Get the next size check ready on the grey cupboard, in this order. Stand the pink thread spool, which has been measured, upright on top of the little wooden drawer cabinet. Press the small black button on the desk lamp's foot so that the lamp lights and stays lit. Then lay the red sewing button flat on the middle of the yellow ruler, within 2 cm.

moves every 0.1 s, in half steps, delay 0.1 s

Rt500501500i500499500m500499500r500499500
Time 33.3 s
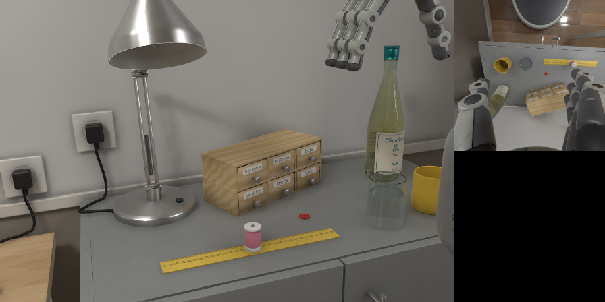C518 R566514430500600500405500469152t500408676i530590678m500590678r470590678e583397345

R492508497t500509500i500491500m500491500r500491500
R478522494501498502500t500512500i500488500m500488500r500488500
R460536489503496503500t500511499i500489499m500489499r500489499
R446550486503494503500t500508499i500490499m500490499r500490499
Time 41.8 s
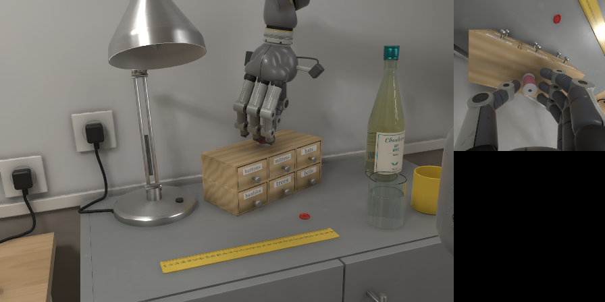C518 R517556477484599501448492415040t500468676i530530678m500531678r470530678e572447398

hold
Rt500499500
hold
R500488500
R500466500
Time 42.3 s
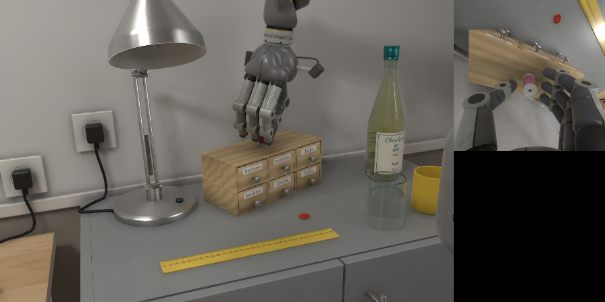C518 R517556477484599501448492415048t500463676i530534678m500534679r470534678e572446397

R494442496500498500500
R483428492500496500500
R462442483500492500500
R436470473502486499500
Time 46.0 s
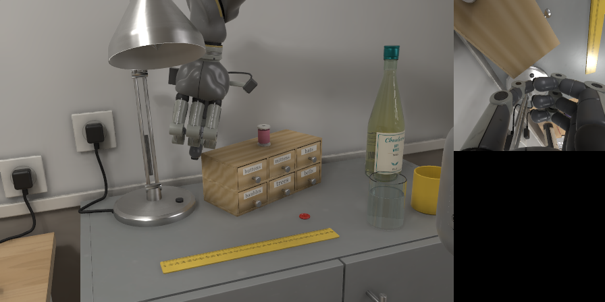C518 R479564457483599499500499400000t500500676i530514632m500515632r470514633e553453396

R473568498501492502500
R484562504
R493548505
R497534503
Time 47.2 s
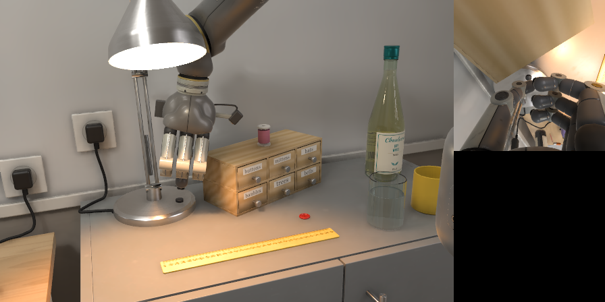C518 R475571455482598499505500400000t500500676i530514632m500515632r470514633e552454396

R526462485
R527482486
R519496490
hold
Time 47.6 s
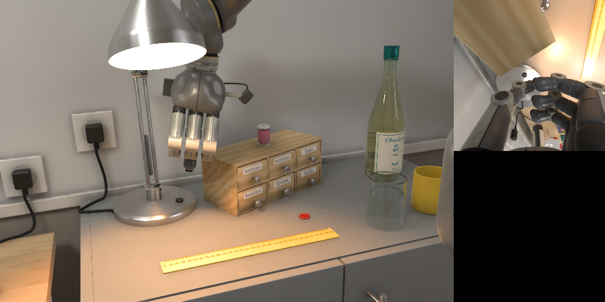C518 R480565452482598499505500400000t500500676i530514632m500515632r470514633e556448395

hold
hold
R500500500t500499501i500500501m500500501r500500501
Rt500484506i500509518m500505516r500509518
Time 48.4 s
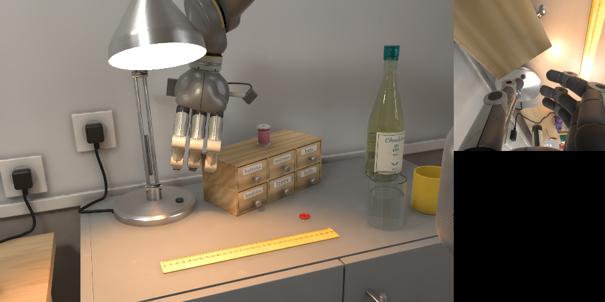C518 R481565452482598499505500400079t500453687i530576676m500556678r470576677e557447395

Rt500465490i500527486m500522498r500527486
Ri500512491r500512490
hold
R504496498t500502499m500495500
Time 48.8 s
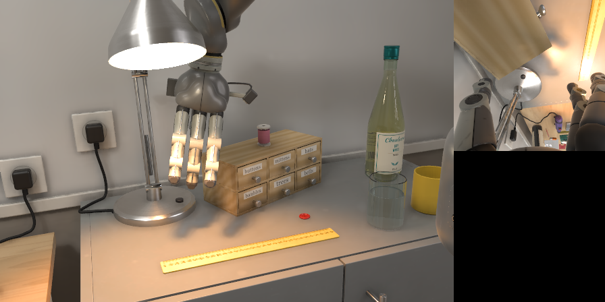C518 R481565452482598499505500400152t500411677i530620661m500590678r470619661e557447395

R517482493t500510499i500501499m500488500
R532464489t500511499
R550446481500502500500t500510499m500490499
R564436477499504498500t500508499m500489499
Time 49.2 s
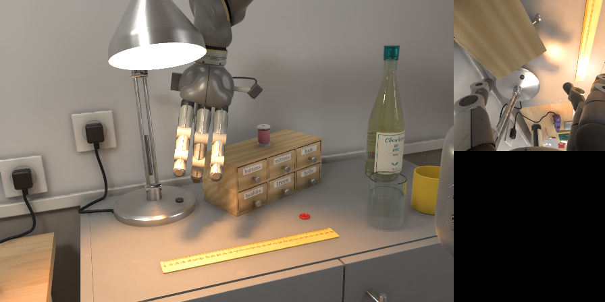C518 R485561451482598499505500400138t500418676i530624658m500579679r470624657e560443393

R576436474497512497500t500507500m500489500
R582448474495520498500t500506500m500488500
R580474479494526496500t500507500m500487500
R569502484494532496500t500507500m500488500
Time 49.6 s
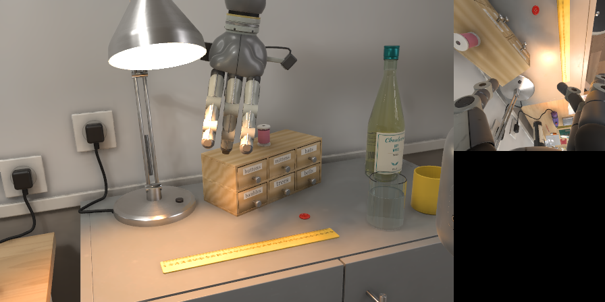C518 R501547445483599500496500400117t500426676i530623659m500566678r470624657e572427386

R553526491494536496500t500508500m500488500
R542540497495538493500t500508500m500488499
R537548500495536493500t500509500m500488495
R534552499494536496500t500510500m500488489
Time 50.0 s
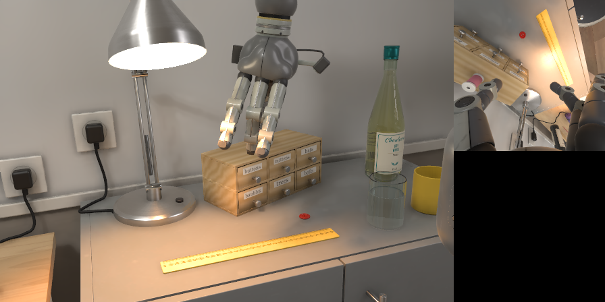C518 R514552443486599501469497405093t500434676i530623659m500551678r470624657e575424383

R532552499494536496500t500510500m500487484
R532550499496536495500t500510500m500489488
R532550499496536495500t500509499m500490493
R532550499496534495500t500511493m500497498
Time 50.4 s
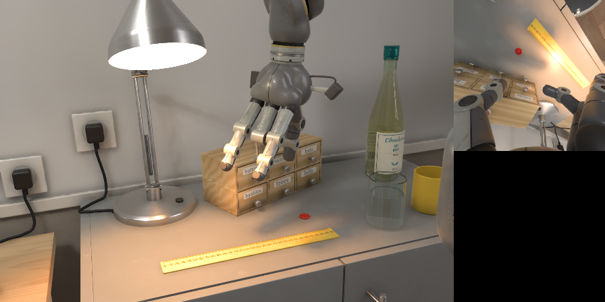C518 R521563443490599500444494418066t500445676i530623659m500534662r470624657e573427386

R532550499496534495500t500512488m500495499
R532550499496536495500t500512484
R530548500498534494500t500512487
R529544501498530494500t500509493
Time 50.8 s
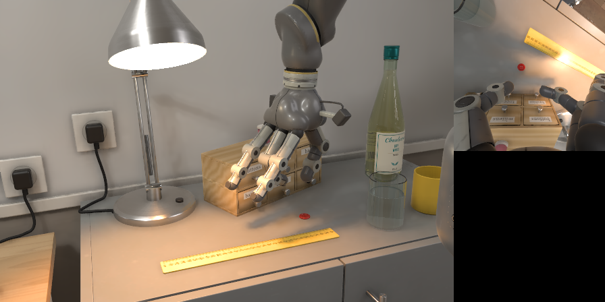C518 R529575443493600498423494436045t500460665i530623659m500528660r470624657e571432389

R522532501498524496500t500507497
R515522500499516498500t500496504m500498499r500500501
R506510499t500496504i500499500m500495498r500498502
Rt500502500i500502498m500500501r500500501
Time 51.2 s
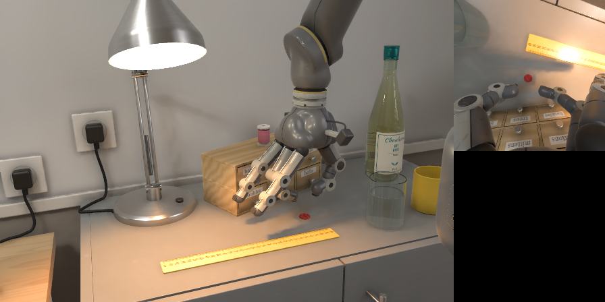C518 R534582443496600498412495452035t500468658i530623659m500527660r470625656e569436392

R499500498500500500500t500506498i500504496m500501501
Ri500503497
R500502500i500505496m500501500
R498516501
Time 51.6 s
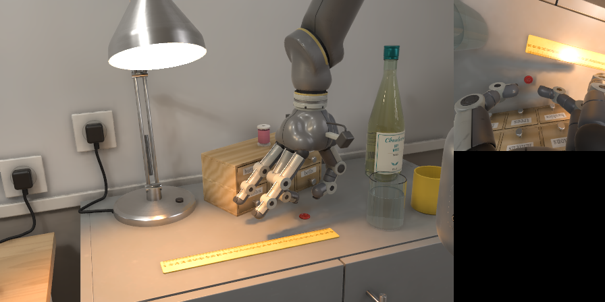C518 R534583443496600498412495453032t500470659i530621661m500526660r470625657e569436392

R497528499
R499534498
R499532498
R499526498
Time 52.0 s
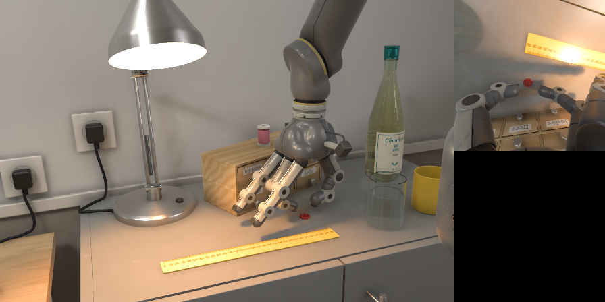C518 R533588443496600498412495453031t500471658i530623658m500526660r470625657e568440394

R500518500
hold
hold
Ri500501499m500499500
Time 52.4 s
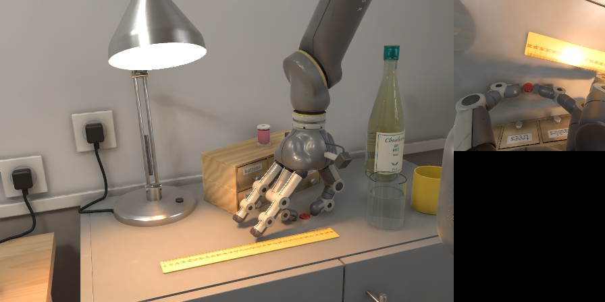C518 R533592443496600498412495453031t500472657i530623658m500526660r470625657e567443395

Rt500503501m500495500
hold
Rt500504500i500502498m500495500
Rt500504500m500495500
Rm500495500
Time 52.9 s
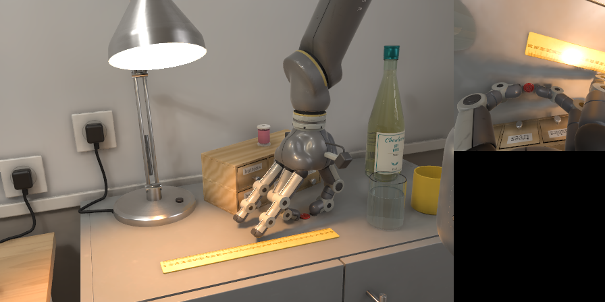C518 R534592443496600498412496453023t500475658i530622659m500521660r470625657e567443395

Rt500503500m500495500
Rt500503500m500495500
Rt500504501m500495500
Rm500495500
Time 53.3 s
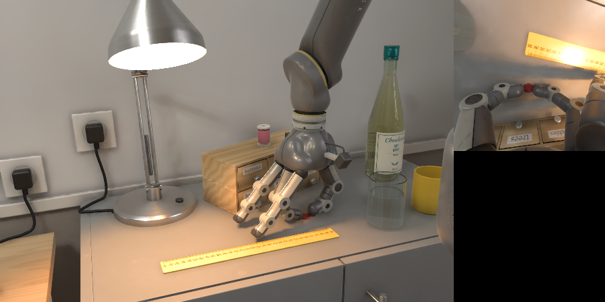C518 R534592443496600498412495453015t500478657i530622659m500516660r470625657e567443395

Rt500500499i500502498m500497498r500499501
Rt500502498i500498501m500495496r500494505
Ri500495504r500493506
R500498500t500504499i500494505m500494497r500493506
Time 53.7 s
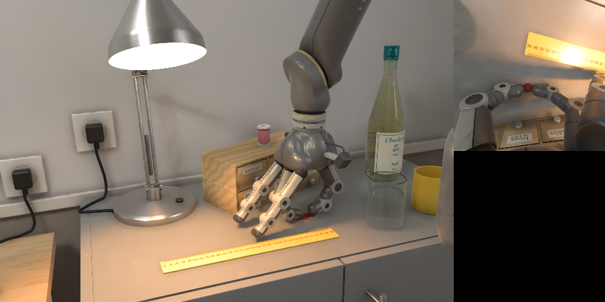C518 R533592443496600498412495453014t500478658i530620661m500515660r470623658e567443395

R500490500i500496503m500494498r500492506
R500480500i500498502r500492506
R502468499i500498501r500492506
R493468488r500492505
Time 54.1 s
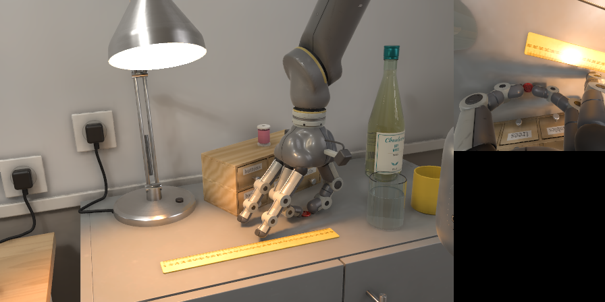C518 R533590443496600498412495453013t500478658i530613667m500515660r470613666e567441394

R475472472499500503500r500495503
R454484454500500504500
R445494441500500504500t500504498i500504497r500497502
R439502433498500505500
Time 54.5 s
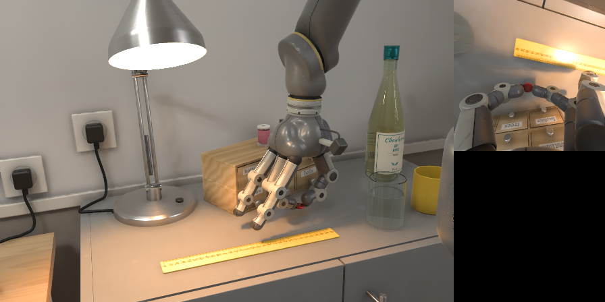C518 R528584437494600498412493453013t500478658i530606671m500515661r470606671e566435390

R436506432498500505500
R442506435500500504500
R447504442500500504500
R456502453500500504500
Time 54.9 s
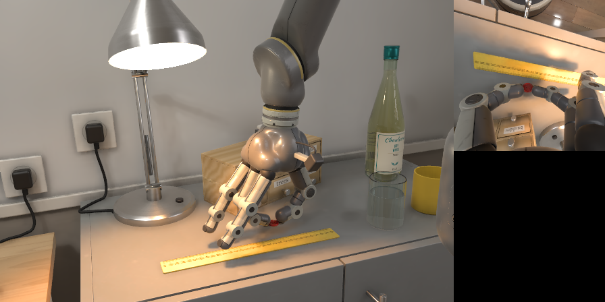C518 R513585421490599497412490453013t500478658i530606671m500515661r470604673e557432386

R468502466500498504500
R482502479
R494500492
R499500498
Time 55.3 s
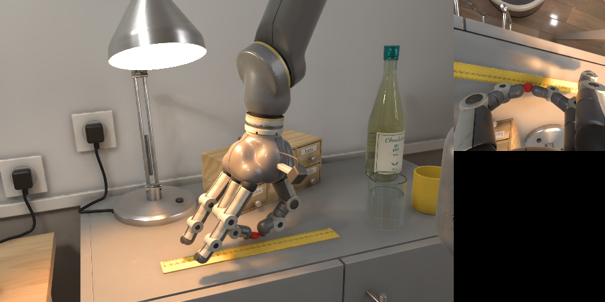C518 R507585414488599497413488452013t500478658i530606671m500515661r470603673e555431384

hold
hold
R500508500
R500520500
R500524500
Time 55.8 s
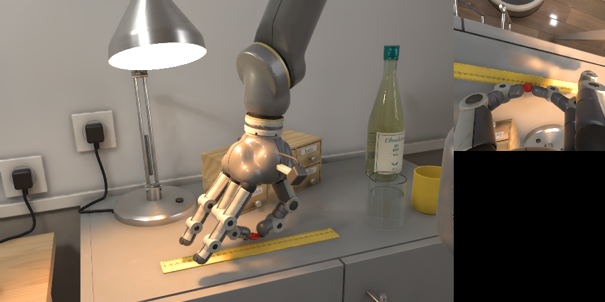C518 R507586414488599497413488452013t500478658i530606671m500515661r470603673e555432385

R500520500
R500512500
hold
hold
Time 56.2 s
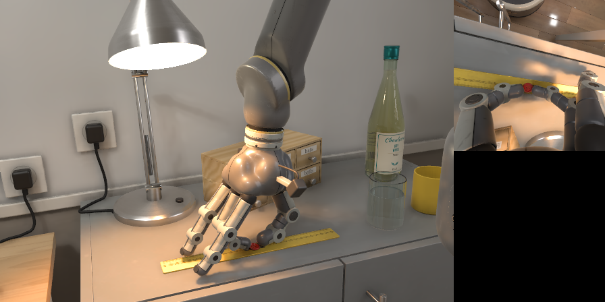C518 R507590414488599497413488452013t500478658i530606671m500515661r470603673e553435387

hold
Rt500503498i500503498m500496498
Rt500501500i500501499m500499500
Rt500499500i500501500m500501500
Rt500497500m500503500
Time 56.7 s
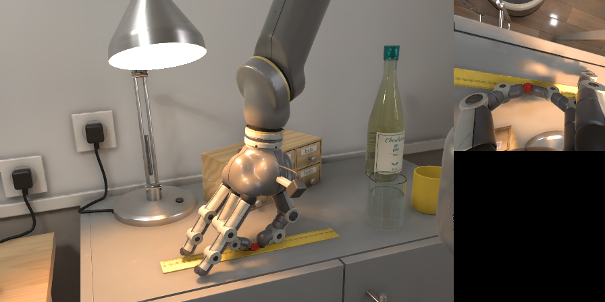C518 R507590414488599497413488452014t500478658i530604673m500515661r470603673e553435387

Rt500496500m500504500
Rt500495500i500509494m500508500r500509494
Rt500496500i500513490r500513491
Rt500497500m500505499r500513491
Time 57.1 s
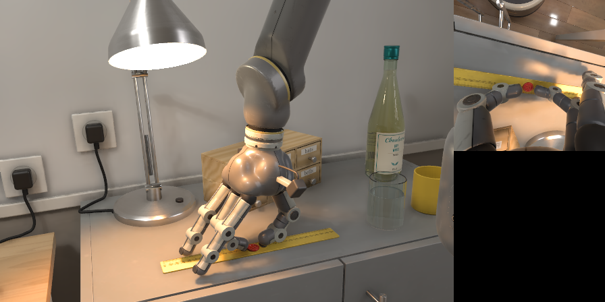C518 R507590414488599497413488452025t500474658i530613667m500522661r470610668e553435387

Rt500498500r500513490
Rt500499500i500505496r500509492
R500498500i500506495r500506495
R500486500r500503497
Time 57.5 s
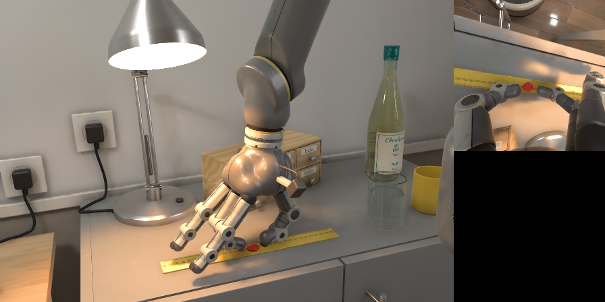C518 R507590414488599497413488452028t500472658i530615665m500524660r470623659e553435387

R502474499t500502500
R503460497i500505496r500501499
R506448493
R514436483i500505496
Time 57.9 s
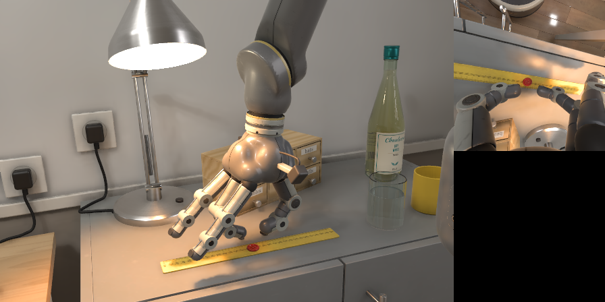C518 R508583414487599497413488452027t500473658i530616665m500524660r470624657e555431384

R525428476i500505496
R528432473i500505496e527442452
R524442475i500505496e522452456
R517456480i500504496e521466467
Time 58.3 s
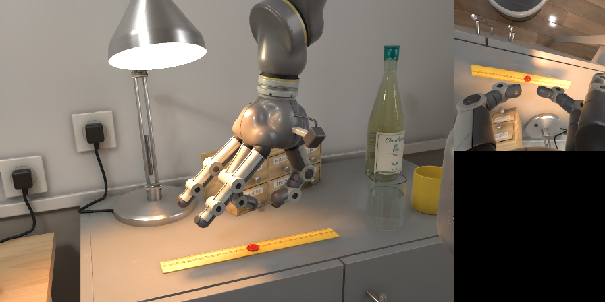C518 R513568408487599498413488452027t500474658i530621660m500524660r470625657e561418375

R514470487e517478478
R508486494e509490490
Re502498499
hold
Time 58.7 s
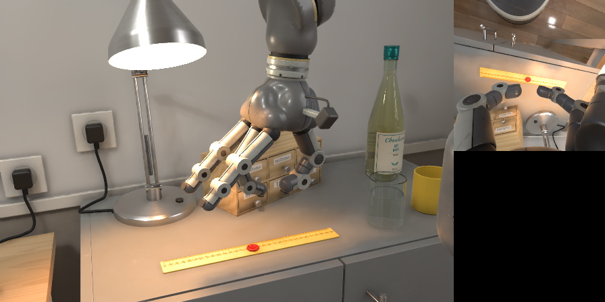C518 R515563406487599497413488452027t500474658i530624657m500524660r470625657e565413370

hold
hold
hold
hold
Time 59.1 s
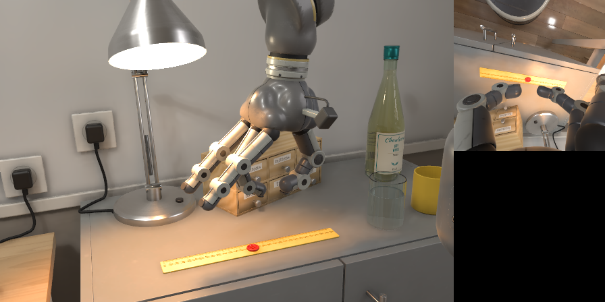C518 R515563406488599497413488452027t500474658i530624657m500524660r470625657e565413370

hold
hold
hold
hold
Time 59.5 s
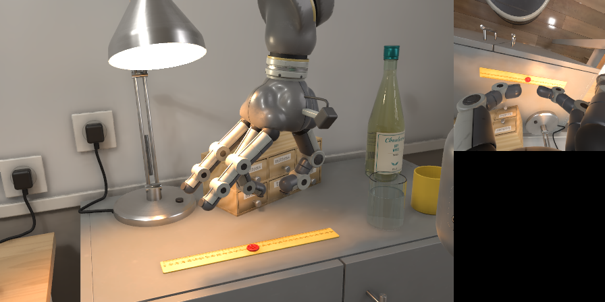C518 R515563406488599497413488452027t500474658i530624657m500524660r470625657e565413370

done
